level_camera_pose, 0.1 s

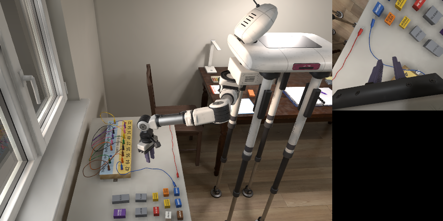R -61 991 996, 11 99 -8, -58 0 -81, 26. Base. Camera 1907, 1 56 83, 100 -2 0
R485748499511599492442500419026 B500500500

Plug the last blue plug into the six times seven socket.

R495750496526593473427500431026
